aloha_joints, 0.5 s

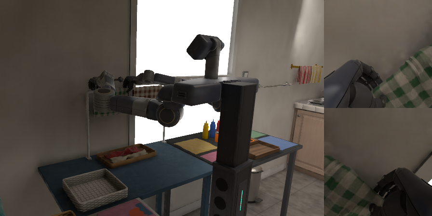R joints 16 99 -81 66 33 -61 65, 747 -68 443, 57 -3 -82, 82 -4 57, 22, tips 15 30 124, 21 66 125, 4 67 125, -13 64 122, -28 66 110. L joints 29 97 -79 60 59 -36 32, 776 136 443, 56 -13 -82, -80 19 -57, 22, tips 15 -31 124, 21 -68 125, 4 -67 125, -13 -65 121, -28 -67 110. Torso joints 630. Base. Camera -634 997 706, 68 -70 -22, -71 -70 4
[0.503, 1.693, -1.384, 1.050, 1.034, -0.623, 0.566, 0.23, 0.015, -0.031, 0.124, 0.021, -0.068, 0.125, 0.004, -0.067, 0.125, -0.013, -0.065, 0.121, -0.028, -0.067, 0.110, 0.288, 1.719, -1.419, 1.156, 0.568, -1.059, 1.142, 0.23, 0.015, 0.030, 0.124, 0.021, 0.066, 0.125, 0.004, 0.067, 0.125, -0.013, 0.064, 0.122, -0.028, 0.066, 0.110, 0.630, 0.000, 0.000, 0.000]

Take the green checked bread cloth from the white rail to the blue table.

[0.503, 1.693, -1.384, 1.050, 1.034, -0.623, 0.566, 0.16, 0.016, -0.036, 0.123, 0.021, -0.063, 0.125, 0.004, -0.064, 0.125, -0.013, -0.060, 0.121, -0.028, -0.062, 0.110, 0.288, 1.719, -1.419, 1.156, 0.568, -1.059, 1.141, 0.03, 0.016, 0.039, 0.122, 0.021, 0.061, 0.124, 0.004, 0.064, 0.125, -0.012, 0.060, 0.122, -0.027, 0.063, 0.109, 0.630, 0.000, 0.000, 0.000]
